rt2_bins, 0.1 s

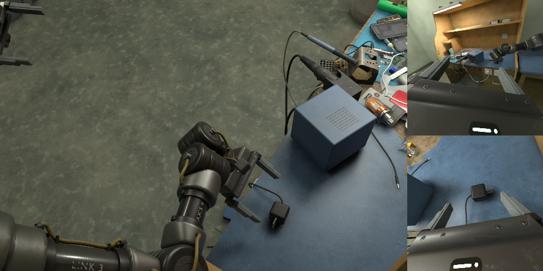R 534 -483 809, 12 -73 -67, -99 -11 -6, 110. L 475 71 1114, 42 -90 -7, -85 -37 -38, 110. Camera 140 -656 1654, 45 38 -81, 55 -83 -9

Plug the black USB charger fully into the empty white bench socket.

0 127 127 128 128 130 128 0 128 128 128 128 128 128 0
